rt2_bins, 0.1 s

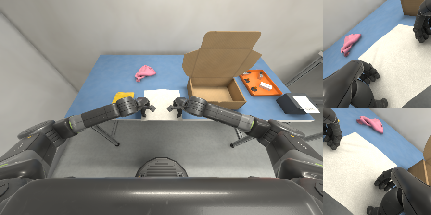R 427 -92 816, -1 10 -100, 99 15 0, 50, tips 15 14 125, 21 79 125, 5 79 125, -13 80 122, -28 82 109. L 428 94 816, -1 -10 -100, -99 15 -1, 50, tips 15 -14 124, 21 -79 125, 4 -78 125, -13 -80 122, -28 -82 109. Base. Head 0 54. Camera 82 0 1375, 55 0 -83, 0 -100 0

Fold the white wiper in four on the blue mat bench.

0 126 128 128 128 128 128 126 128 128 128 128 128 128 128 128 128 128 128 128 128 128 128 127 128 128 128 128 128 127 128 128 128 128 128 128 128 128 128 128 128 128 128 128 128 128 128 128 128 128
